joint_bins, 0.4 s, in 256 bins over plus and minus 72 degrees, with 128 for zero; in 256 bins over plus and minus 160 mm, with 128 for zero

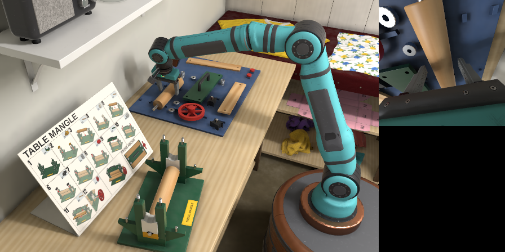R joints 3 20 89 -16 72 97, 837 -98 49, -2 -26 -96, 100 -7 0, 70. Base. Camera 299 1205 934, 25 -75 -61, -94 -33 1

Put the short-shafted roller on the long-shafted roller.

128 128 128 128 128 128 81 128 128 128
